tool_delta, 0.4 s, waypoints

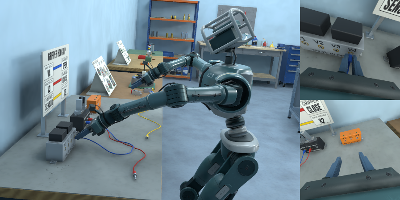R -70 433 1958, -82 58 3, 3 0 100, 54. L -279 555 1396, -80 60 3, 4 -1 100, 13. Base. Camera 608, 2 25 97, 100 -7 0

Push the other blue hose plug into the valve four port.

R490473498510500493500 L502500490500500500516 B500500500
